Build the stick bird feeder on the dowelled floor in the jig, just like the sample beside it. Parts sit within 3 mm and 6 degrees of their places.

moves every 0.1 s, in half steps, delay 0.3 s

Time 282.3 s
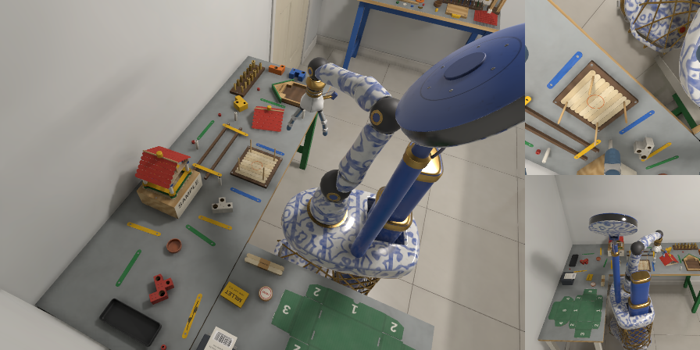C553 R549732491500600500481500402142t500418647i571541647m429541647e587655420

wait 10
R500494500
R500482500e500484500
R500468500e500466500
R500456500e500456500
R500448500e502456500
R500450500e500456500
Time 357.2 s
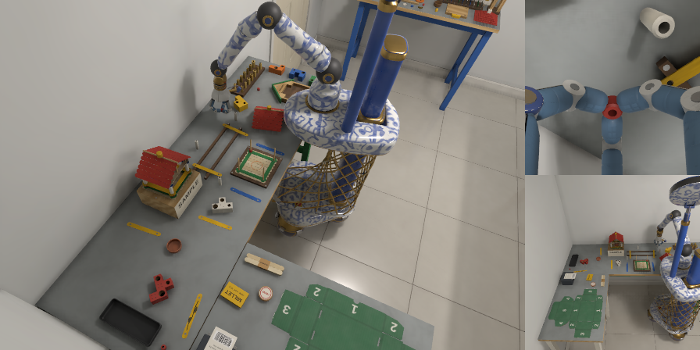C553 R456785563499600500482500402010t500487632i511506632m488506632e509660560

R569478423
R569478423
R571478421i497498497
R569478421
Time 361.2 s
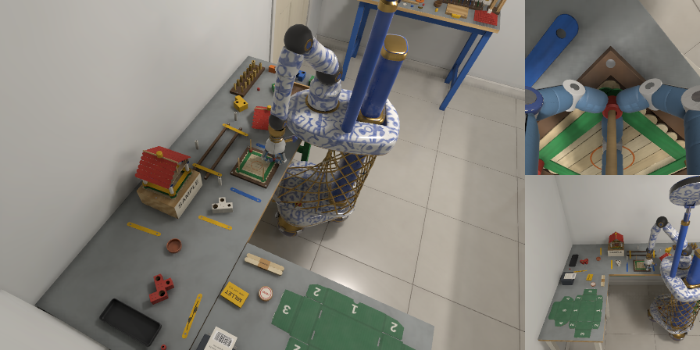C553 R518795494499600500482500402010t500487632i512506632m489506631e531653508

R500492502t500498500i501500500m499501500
R500470502i502501499m498501499
R500444500t500498500m498501500
R500418500t500494500i505503500m495503500
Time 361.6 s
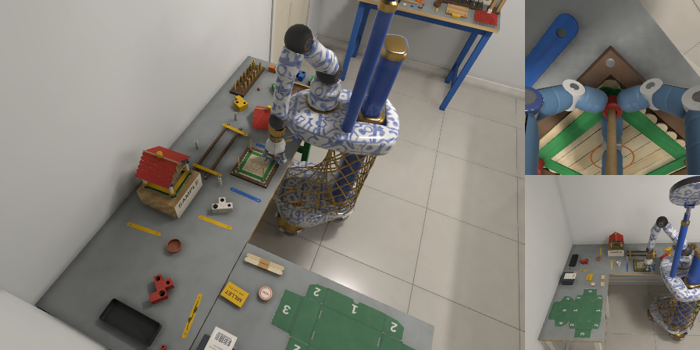C553 R518795494499600500482500402012t500486632i512506632m488507632e531653508

R498404504500502500500t500494500i505504501m495503501
R486416524500510500500
R475440548500520498500t500498500
R459472571502530498500e509482542
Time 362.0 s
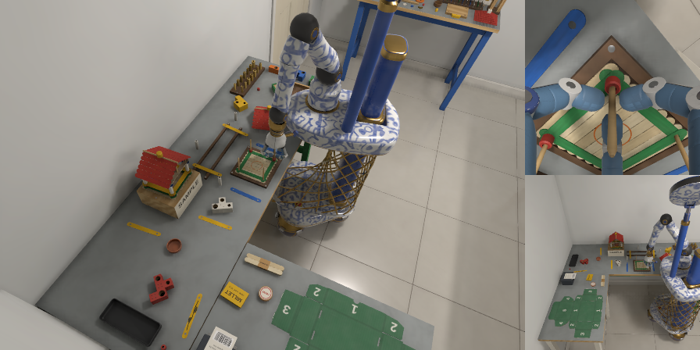C553 R518781494499600500482500402021t500481632i516508632m484509632e540641519

R449496587502536500500
R445508593500538500500m499501500
R445508597500540500500
R445508597500540500500
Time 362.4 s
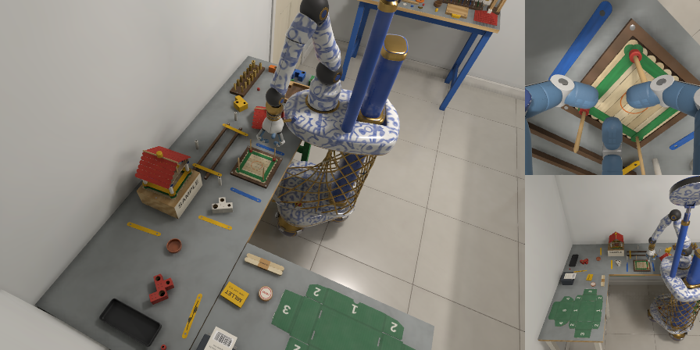C553 R511771506500600500466500406027t500478632i519511632m482510632e542637530

R447508595502538500500
R449508597502538500500
R453508599502538502500
R459508603500538502500
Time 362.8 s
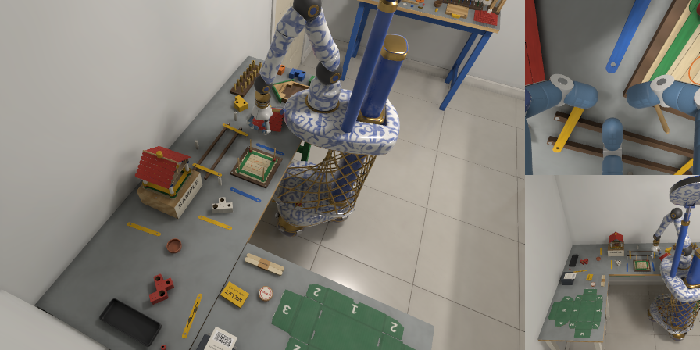C553 R500773526500600499440500420028t500478632i519511633m481511632e535638538

R467508602500540500500
R477508604502540500500
R484508606502538502500
R494508610502538502500
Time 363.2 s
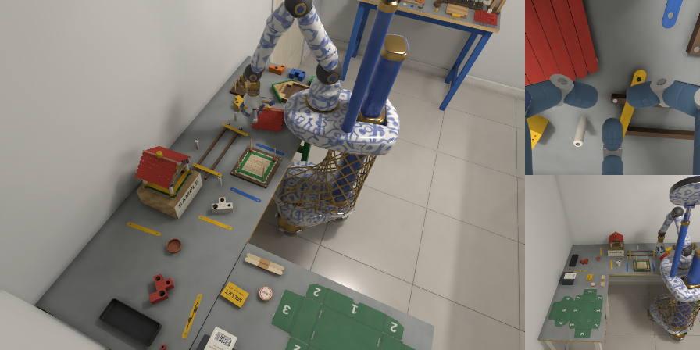C553 R491775548500600499420500440028t500478632i519511633m481511632e529641547

R500508610500538500500
R510508606500538500500
R516508606500538500500
R520506608502538500500e495512542
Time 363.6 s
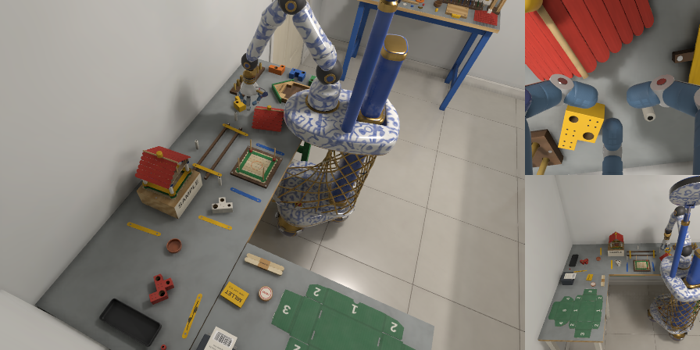C553 R488776568500600500407500462028t500478632i519511633m481511632e527643555

R522506608502538500500e495514542
R523508604502538500500
R523508606500540500500
R521510606500538500500
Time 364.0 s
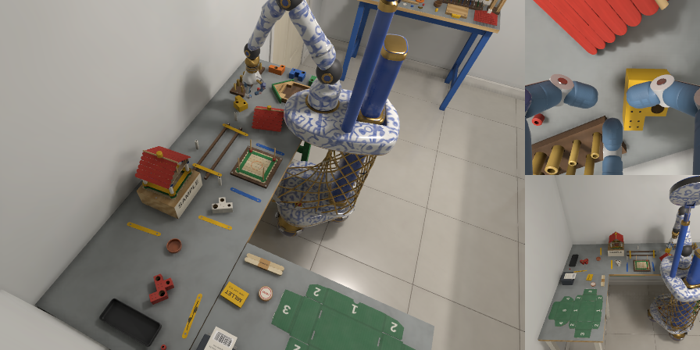C553 R492778591500600499401500489028t500478632i519511633m481511632e525645566

R521516600500536500500
R517526574502530500500
R509532544502524500500
R502524518
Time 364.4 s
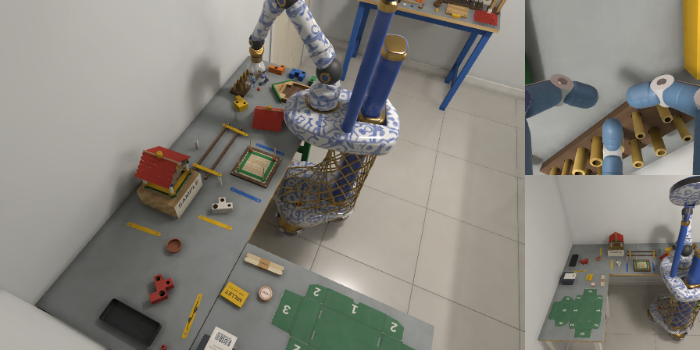C553 R498780616500600499402500521028t500478632i519511633m481511632e524651580

hold
hold
hold
hold
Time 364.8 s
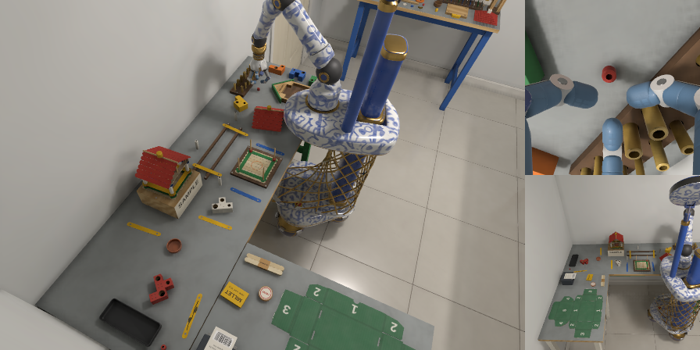C553 R499785624500600499406500535028t500478632i519511633m481511632e522655585

hold
R504514498
R506530496500502500500
R506540496
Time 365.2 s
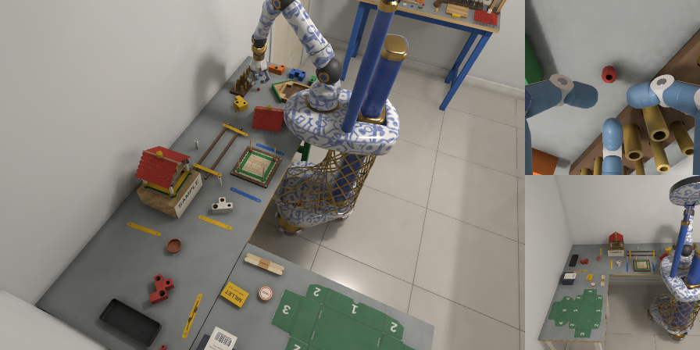C553 R499785624500600500406500535028t500478632i519511633m481511632e522655585

R502540498
R500534500
R500526500
hold
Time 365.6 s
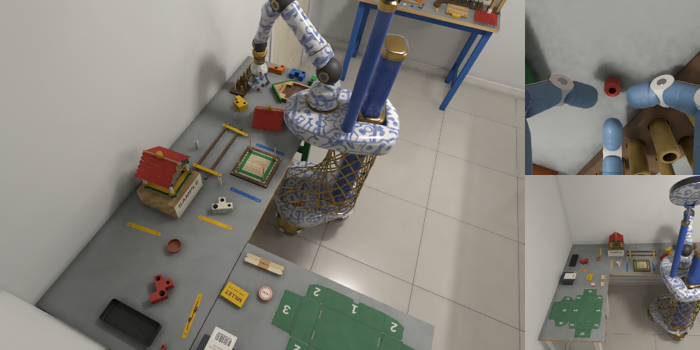C553 R500792623500600500406500535028t500478632i519511633m481511632e521658587

R500504500
R500500500
hold
Rt500503500i498499500m502499500
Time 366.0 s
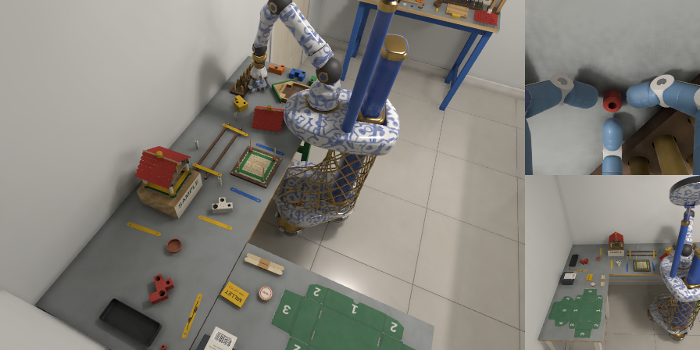C553 R500797623500600500406500535028t500478632i519511633m481511632e519662590

Rt500505500i496498500m504498500
Rt500505500i496498500
Rt500504500i496498500m504498500
Rt500503500i496498500m504498500
Rt500503500i496498500m504498500
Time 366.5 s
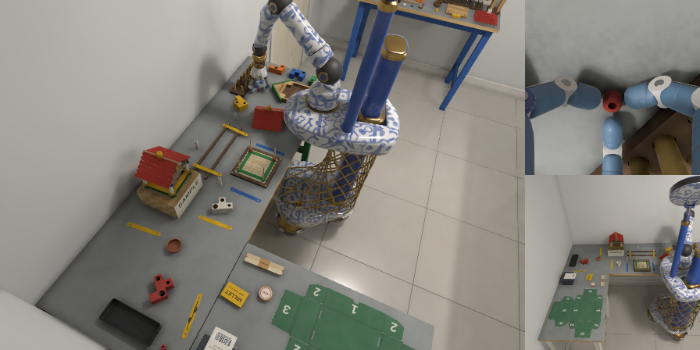C553 R500797623500600500406500535022t500482632i516509633m483510632e519662590

Rt500504500i496497500m504497500
Rt500504500i496497500m504497500
Rt500499500i498499500m500499500
Rt500501499i497499498m502499498
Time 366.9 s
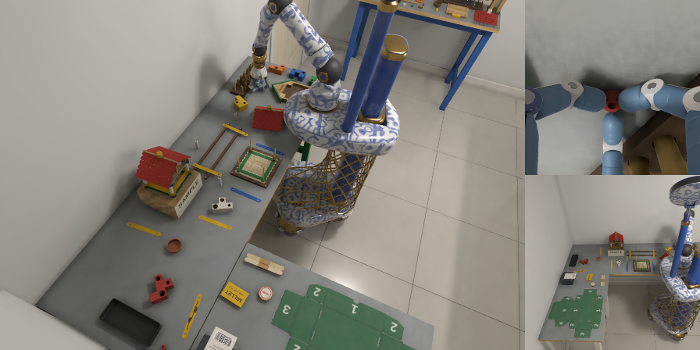C553 R500797623500600500406500535013t500486632i512507633m488508632e519662590

R500500500t500503497i495498496m504498496
R500494500
R500488500i497498498m504498498
R500474502
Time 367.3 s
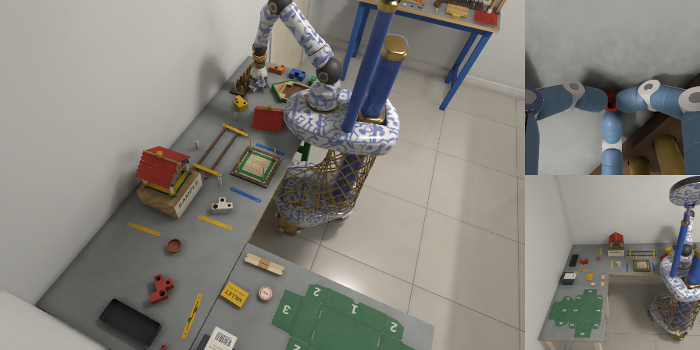C553 R500796623500600500406500535009t500487632i510506632m489506632e519662590

R500462506500502500500
R492448526500506500500
R485440548500510500500
R479436566500514500500
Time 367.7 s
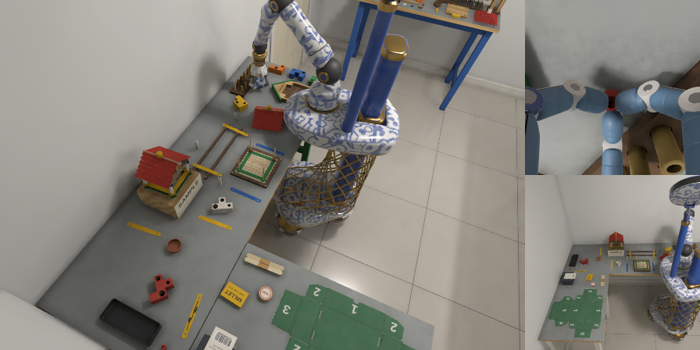C553 R500791624500600500407500536009t500487632i510506632m489506632e521658588

R477438572500514500500
R477440572500514500500e496506506
R479444568500512500500
R481456554500510500500
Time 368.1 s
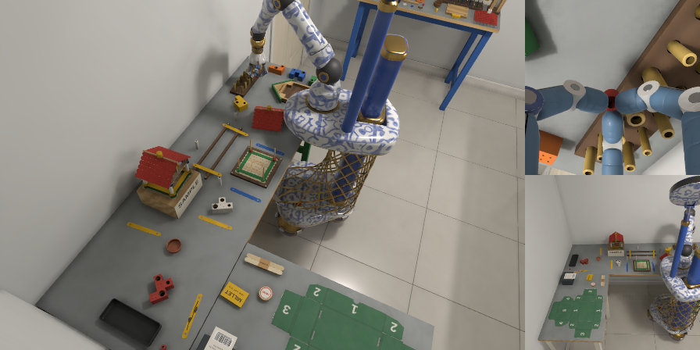C553 R497780635500600500410500543009t500487632i510506632m489506632e523656587

R489468540500508500500
R494482522
hold
hold
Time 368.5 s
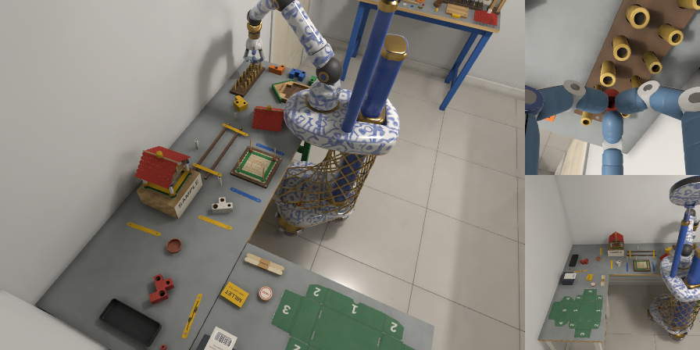C553 R493768649500600499414500551009t500487632i510506632m489506632e522658589

hold
B499502500
B496508500
R500500498 B491517500
B487526500
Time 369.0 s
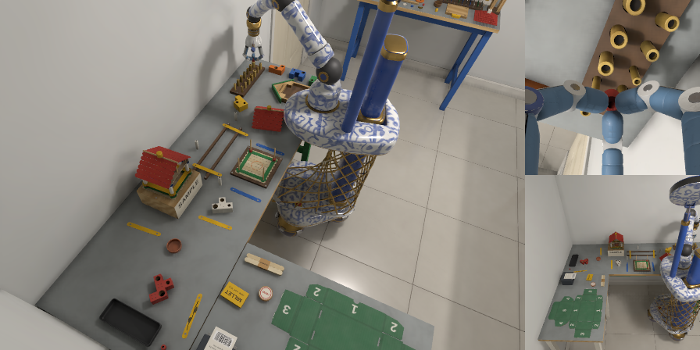C553 R493768650500600500414500551009t500487632i510506632m489506632e522658590

B483533500
B481537499
B480540499
B480540499
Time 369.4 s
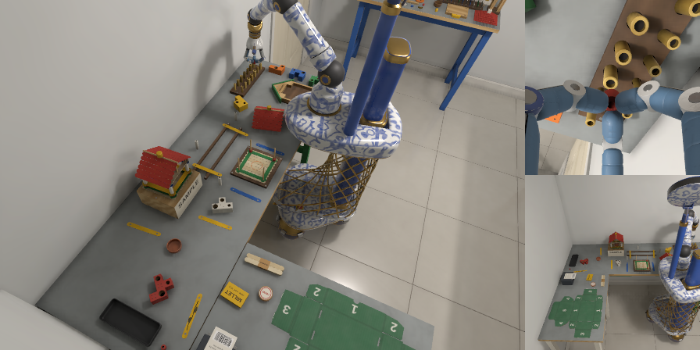C553 R494768643500600499414500551009t500487632i510506632m489506632e524658583

Rt500503499i497497498m504497498 B480539500
B482534500
B486528500
B490521500
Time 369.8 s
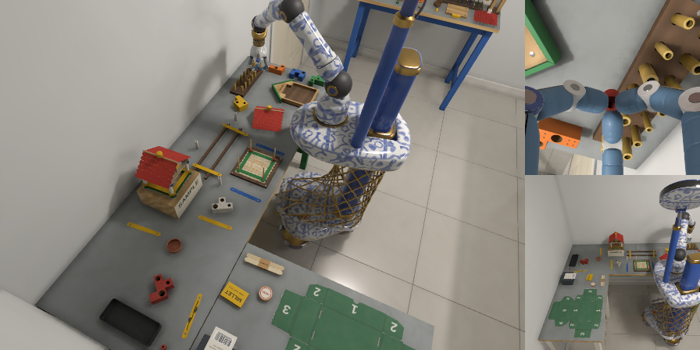C553 R500768622500600500414500551009t500487632i510506632m489506632e531658561

B494512500
B498505500
B500504500
B500510500
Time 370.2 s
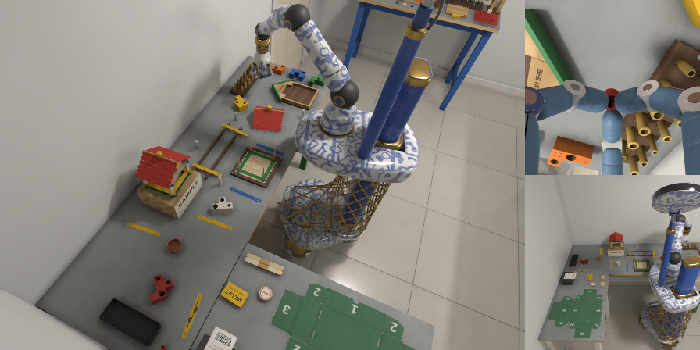C553 R504768611500600500414500551009t500487633i510505632m489506633e533658552

B500517500
B500524500
B500529500
B500534500
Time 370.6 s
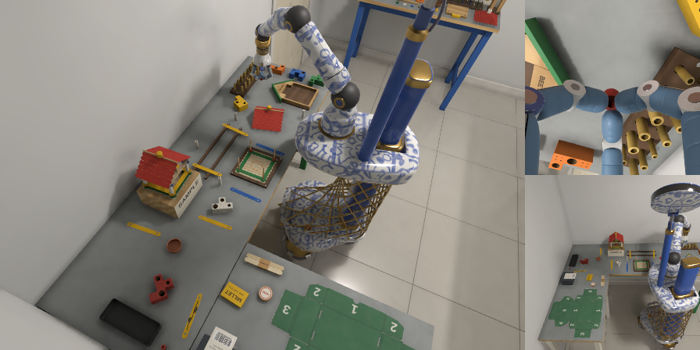C553 R504768609500600499414500551009t500487633i510505632m489506633e533658549

B500539500
B500544500
B500548500
B500551500
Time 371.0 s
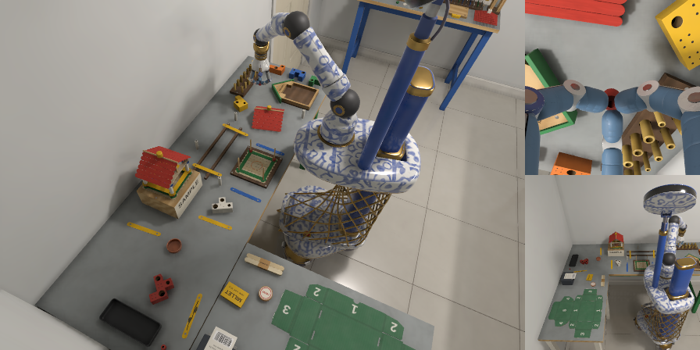C553 R501768597500600500414500551009t500487633i510505632m489506633e531658537

B500554500
B500557500
B500559500
B500560499
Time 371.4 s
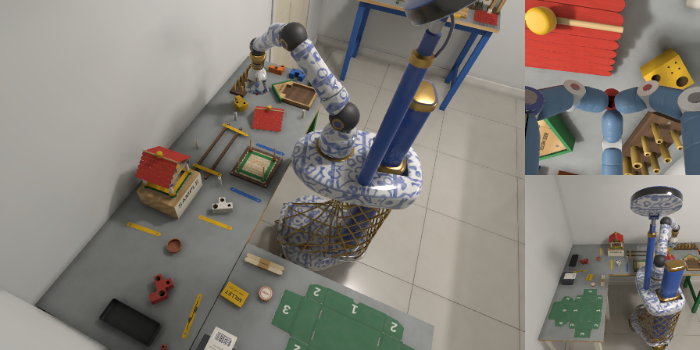C553 R498768577500600500414500551009t500487633i510505632m489506633e527658517

B500561499
B499562500
B499561501
Rt500504497i498497498m504497496 B500559500
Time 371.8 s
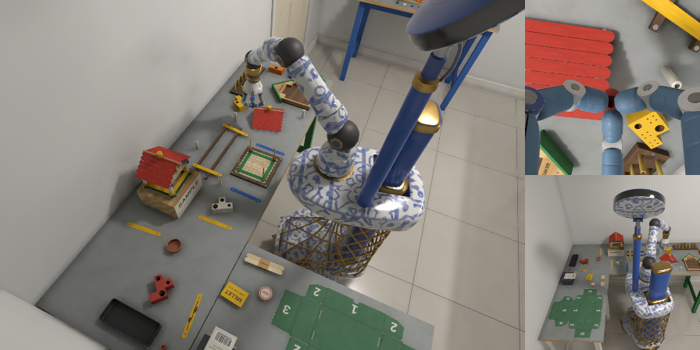C553 R493768550500600500414500552009t500487633i510505632m489506633e522658487

B500557500
B500555500
B500552500
B500549500
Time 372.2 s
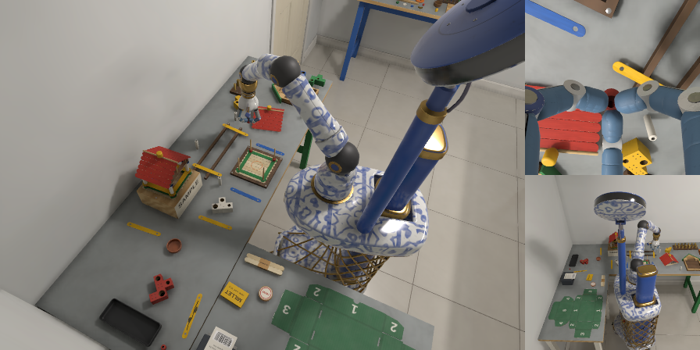C553 R488768527500600500414500551009t500487633i510505632m489506632e518658467

B500545500
B500540500
B500535500
B500530500
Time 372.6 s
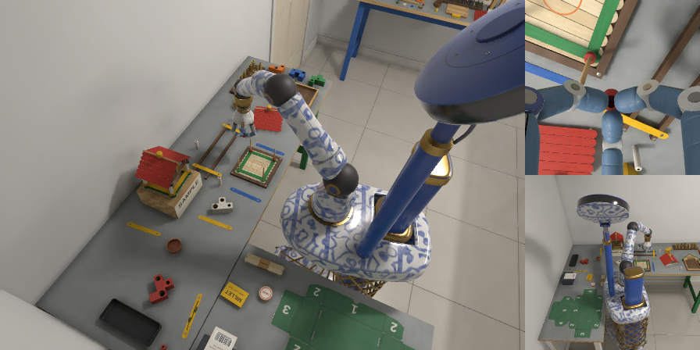C553 R484768505500600500414500551009t500487632i510505632m489506632e514658445

B500525500
B500519500
B500513500
R500500502
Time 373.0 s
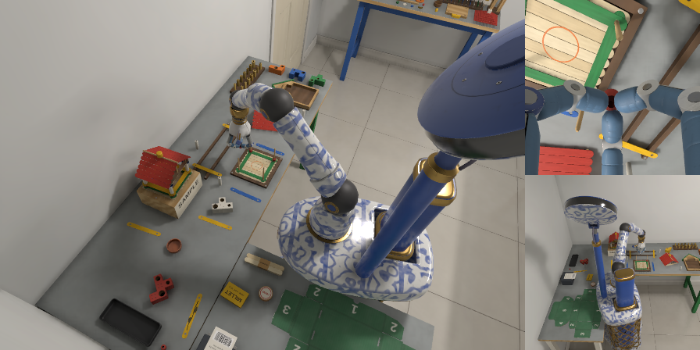C553 R481768488500600500414500551009t500487632i510505632m489506632e510658427

hold
hold
hold
hold
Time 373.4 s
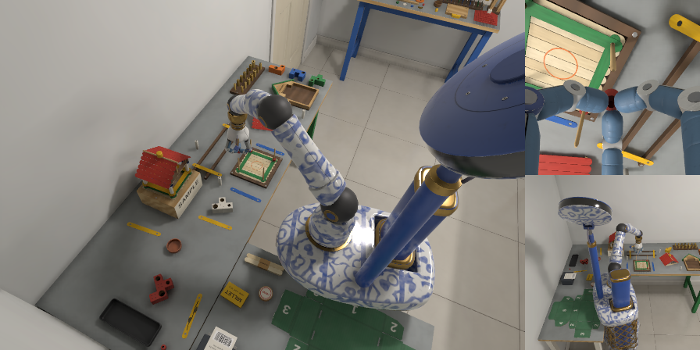C553 R480768484500600500414500551009t500487632i510505632m489506632e510658424

hold
R500500498
R500500488
R500500478500498500500
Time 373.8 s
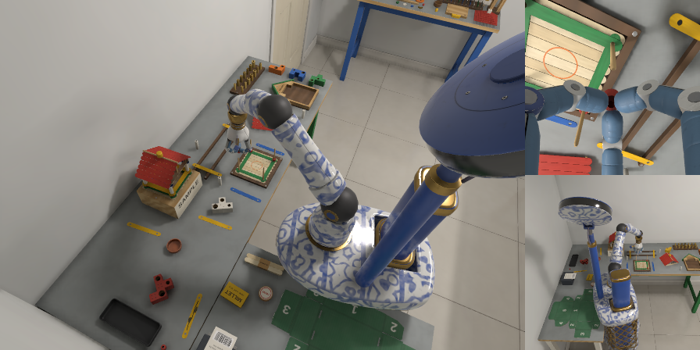C553 R480768484500600500414500551009t500487632i510505632m489506632e510658424

R500500482i498499499m504496497
hold
hold
hold
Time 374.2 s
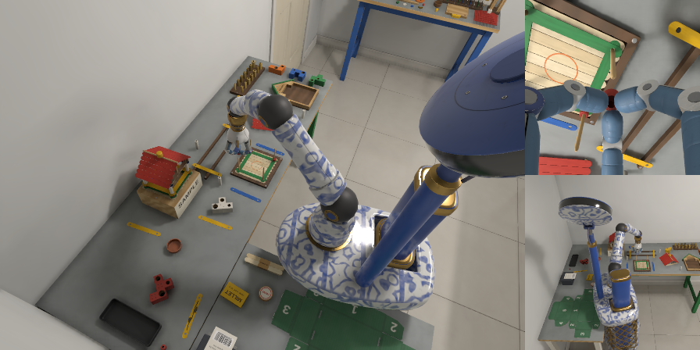C553 R480768481500600500414500551009t500487632i510505632m489506632e510657423

R498504494
R498510488
R498512490
R500512496
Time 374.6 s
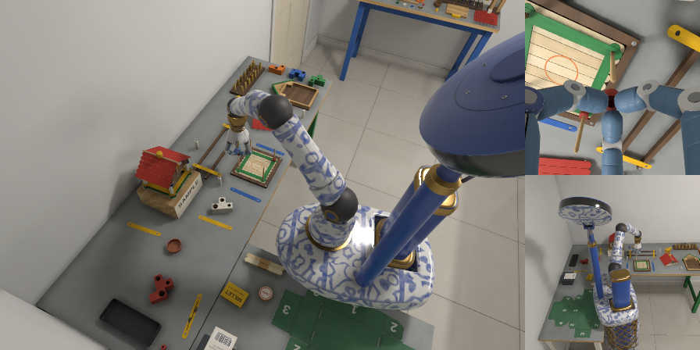C553 R480768481500600500414500551009t500487632i510505633m489506632e510657422

R500512500
R500514500
R500520500
R500530500
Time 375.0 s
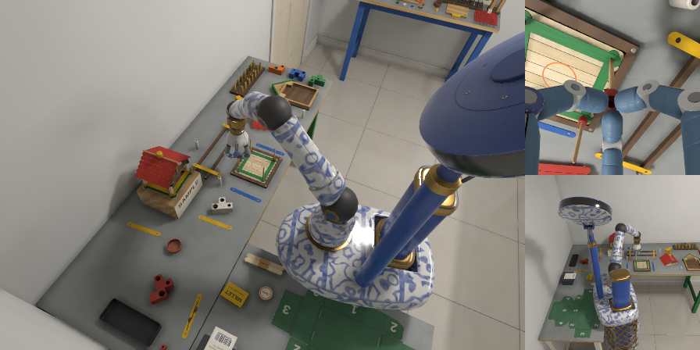C553 R479771479500600500414500551009t500487632i510505633m489506632e509657422

R500540500
R500544500
R500548500
R500546500
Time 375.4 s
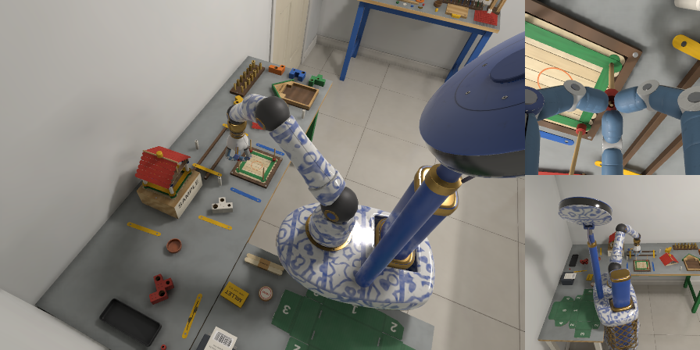C553 R479776479500600500414500551009t500487632i510505633m489506632e508660424

R500544500
R500540500
R500530500
R500522500
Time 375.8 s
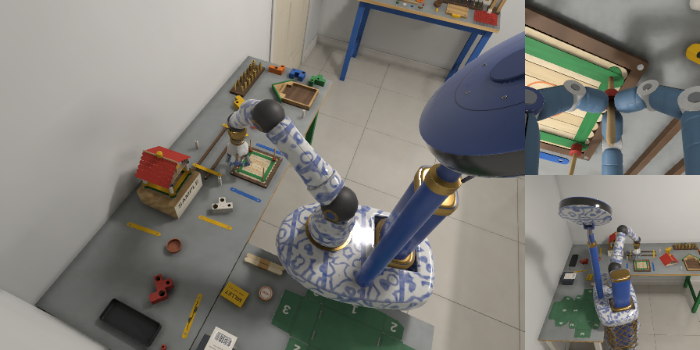C553 R479786479500600499414500551009t500487632i510505633m489506632e505665427

R500512500
hold
hold
hold
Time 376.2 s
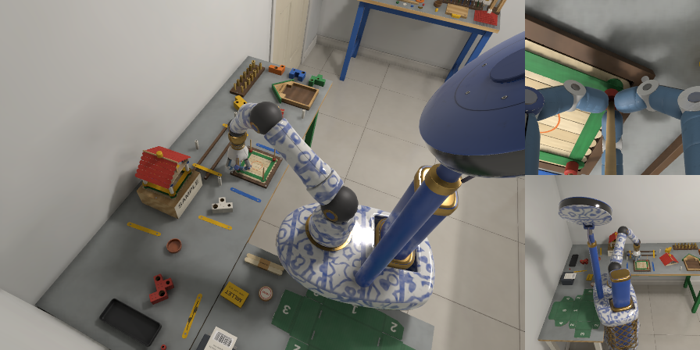C553 R479792479500600500414500551009t500487632i510505633m489506632e504669430

R500498498t500502499i499500500m502498499
Rt500501500i499500500m501500500
R500496500t500499500i501500500m499501500
R500492500t500498500i502501500m498501500
R500468500t500496500i503501500m497501500
R502442500t500492500i508505500m493504500
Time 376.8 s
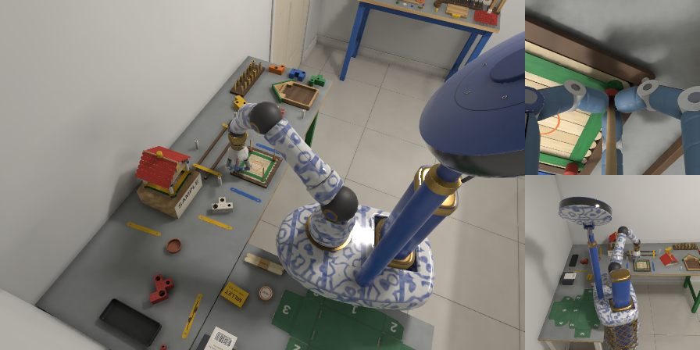C553 R479792479500600500414500551009t500488632i510505633m489506633e504669430

R500416498t500493500
R498406488500496500500t500495500m495503500
R487430454500484500500
R479466418500472500500i501501500
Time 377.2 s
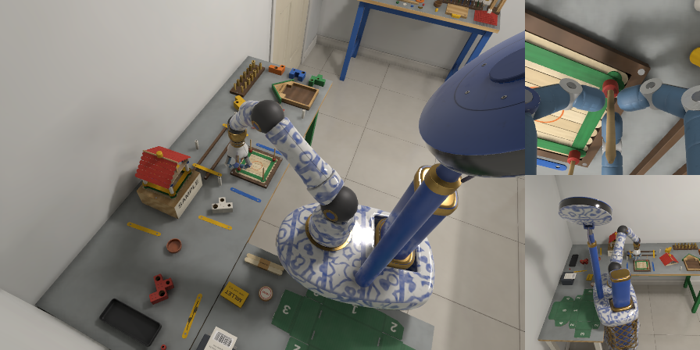C553 R479786479500600500414500551017t500483632i514507633m486508632e505665428

R471494400500466498500
R469506394500464498500e493480446
R470510392498464500500e491484448
R470510388498464500500e493484452
